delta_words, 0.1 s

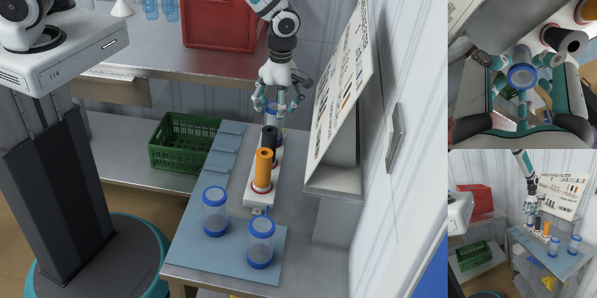R 141 643 941, 0 100 0, -98 0 21, 67, tips 0 -42 146, 39 -13 146, 24 34 147, -25 34 147, -39 -13 147. Base. Camera 807, 0 65 76, 100 1 0

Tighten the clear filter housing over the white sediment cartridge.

R right 0 tipaway 0 close 4t500503500i497501500m498497500r502497500l504501500 B500500500
